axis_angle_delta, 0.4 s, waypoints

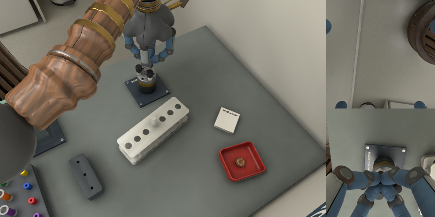R 633 -103 125, 0 0 -100, -10 -100 0, 6, tips 0 -13 176, 13 0 175, 0 12 175, -12 0 176. L 468 357 108, 1 -1 -100, 0 -100 1, 195, tips 0 110 179, 110 0 179, 0 -110 179, -110 0 179. Base. Camera 688 -595 688, -1 50 -86, 100 6 2

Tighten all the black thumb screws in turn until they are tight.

right position: -0.5 -0.2 0.6; rotation: 0.00 0.00 1.00 41.0; gripper: 2.3; thumb: 0.0 -0.9 0.4; index: 0.9 0.0 0.3; middle: 0.0 0.9 0.3; ring: -0.9 0.0 0.3
left position: 0.0 0.0 0.0
